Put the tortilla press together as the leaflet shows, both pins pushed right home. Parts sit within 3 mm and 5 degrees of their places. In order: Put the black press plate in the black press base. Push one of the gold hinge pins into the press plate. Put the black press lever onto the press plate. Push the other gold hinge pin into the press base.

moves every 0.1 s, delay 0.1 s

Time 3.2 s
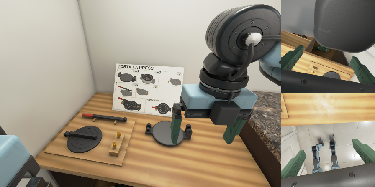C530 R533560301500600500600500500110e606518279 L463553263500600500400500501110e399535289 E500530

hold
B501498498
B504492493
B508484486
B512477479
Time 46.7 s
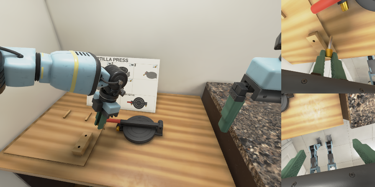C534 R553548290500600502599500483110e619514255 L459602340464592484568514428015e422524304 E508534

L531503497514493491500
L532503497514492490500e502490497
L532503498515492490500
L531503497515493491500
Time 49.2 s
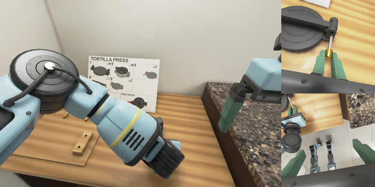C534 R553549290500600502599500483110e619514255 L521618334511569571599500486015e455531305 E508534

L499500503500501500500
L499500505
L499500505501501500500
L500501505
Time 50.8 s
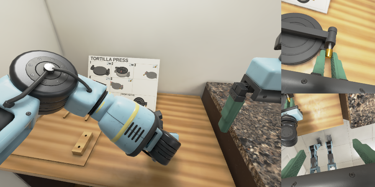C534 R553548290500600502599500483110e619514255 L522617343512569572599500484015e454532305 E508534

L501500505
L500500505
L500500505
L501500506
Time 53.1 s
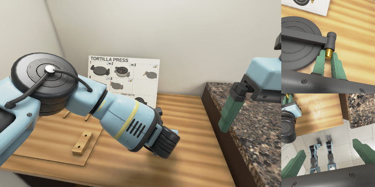C534 R553548290500600502599500483110e619514255 L522617346512569571599500484015e454533305 E508534

hold
hold
L500498499
L500491497
L499482495499500500512
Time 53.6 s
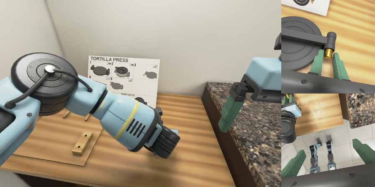C534 R553548290500600502599500483110e619514255 L522617346512569571599500484022e454533305 E508534

L499474496495500501500
L500469499491500501528e490474495
L500465502488500502500
L501464503486500502512
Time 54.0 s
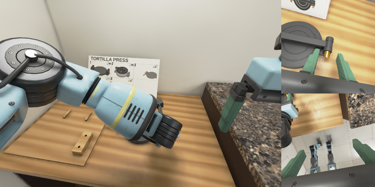C534 R553548290500600502599500483110e619514255 L522607345511574566599500484048e451525304 E508534

L501470502488501501500
L500479501491501501500
L500490501
hold
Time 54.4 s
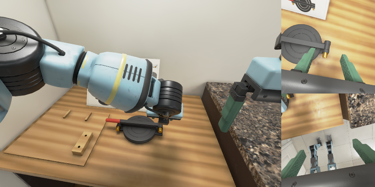C534 R553548290500600502599500483110e619514255 L522594346509584553599500483060e447518303 E508534

hold
L500500500
hold
hold
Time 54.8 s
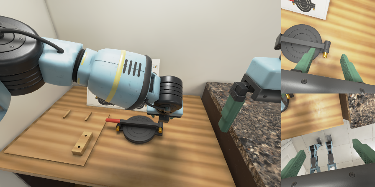C534 R553548290500600502599500483110e619514255 L522593346509585552599500484060e446518303 E508534

hold
hold
hold
hold
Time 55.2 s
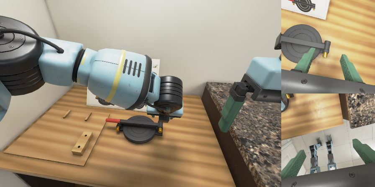C534 R553548290500600502599500483110e619514255 L522593346509585552599500484060e446518303 E508534

done
